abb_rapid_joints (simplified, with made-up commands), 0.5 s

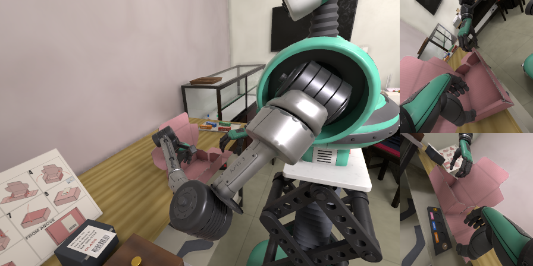R joints -10 73 -36 123 -29 -15 74, 367 -199 44, 37 14 -92, 72 58 38, 51, tips 15 14 124, 21 80 126, 4 80 125, -13 81 122, -27 83 109. L joints 38 39 -47 101 73 -63 -53, 461 70 104, 20 -3 -98, -3 100 -3, 47, tips 15 -16 124, 21 -78 125, 4 -78 125, -13 -78 122, -27 -80 109. Torso joints 333. Base. Camera 12 623 563, 49 -77 -41, -86 -49 -10
T_ROB_R: MoveAbsJ [-10.3,73.4,-35.7,123.3,-28.6,-14.6,73.5], v10, fine, tool0;
T_ROB_R: g_MoveTo 51.5;
T_ROB_R: Set_thumb [14.9,13.7,124.1];
T_ROB_R: Set_index [21.0,79.9,125.5];
T_ROB_R: Set_middle [4.2,80.4,125.3];
T_ROB_R: Set_ring [-12.6,81.4,121.9];
T_ROB_R: Set_little [-27.2,83.1,109.4];
T_ROB_L: MoveAbsJ [37.7,38.9,-47.2,100.6,72.9,-63.1,-53.0], v10, fine, tool0;
T_ROB_L: g_MoveTo 46.8;
T_ROB_L: Set_thumb [15.4,-15.9,124.0];
T_ROB_L: Set_index [21.3,-77.8,125.3];
T_ROB_L: Set_middle [3.8,-77.5,125.2];
T_ROB_L: Set_ring [-12.7,-78.1,121.9];
T_ROB_L: Set_little [-27.4,-79.8,109.1];
Set_torso [332.8];
Set_base [0.0,0.0,0.0];

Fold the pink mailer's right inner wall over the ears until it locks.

T_ROB_R: MoveAbsJ [-11.4,72.4,-34.7,122.8,-30.5,-14.6,73.5], v10, fine, tool0;
T_ROB_R: g_MoveTo 51.3;
T_ROB_R: Set_thumb [15.3,13.9,124.3];
T_ROB_R: Set_index [21.1,79.7,125.7];
T_ROB_R: Set_ring [-12.6,81.2,121.9];
T_ROB_R: Set_little [-27.1,82.9,109.4];
T_ROB_L: MoveAbsJ [39.5,27.6,-52.0,84.5,71.8,-65.1,-49.5], v200, fine, tool0;
T_ROB_L: g_MoveTo 47.1;
T_ROB_L: Set_thumb [15.4,-15.7,124.0];
T_ROB_L: Set_index [21.3,-78.0,125.3];
T_ROB_L: Set_middle [3.8,-77.6,125.1];
T_ROB_L: Set_ring [-12.7,-78.3,121.9];
T_ROB_L: Set_little [-27.5,-79.5,109.0];
Set_base [0.0,-0.1,0.0];
